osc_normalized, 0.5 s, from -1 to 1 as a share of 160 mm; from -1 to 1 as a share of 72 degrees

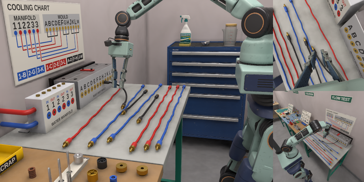R 593 10 107, 4 26 -97, 99 -14 0, 23. Base. Camera 185 1081 398, 28 -92 -28, -96 -28 -3

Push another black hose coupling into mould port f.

[-0.135, 0.195, -0.146, -0.009, 0.005, 0.183, 0.67, 0.000, 0.000, 0.000]
